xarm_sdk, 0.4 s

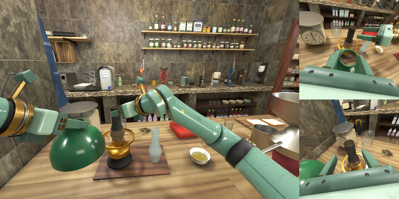R 630 -112 299, 83 38 -41, 42 -91 0, 76. L 539 43 320, 64 -56 -52, -66 -75 0, 56. Base. Head -23 17. Camera 164 -36 489, 88 -37 -30, -39 -92 0
right.set_servo_cartesian([630.1, -112.3, 298.7, 180.0, -66.0, 24.8])
right.set_gripper_position(587)
left.set_servo_cartesian([539.3, 42.5, 320.1, 179.6, -58.5, -41.0])
left.set_gripper_position(429)
base.move(0.0, 0.0, 0.0)
head.move(-22.7, 17.2)

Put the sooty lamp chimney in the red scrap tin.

right.set_servo_cartesian([676.7, -93.5, 280.0, 179.8, -66.0, 24.9])
left.set_servo_cartesian([539.6, 42.8, 320.6, 179.5, -58.5, -41.0])
left.set_gripper_position(355)
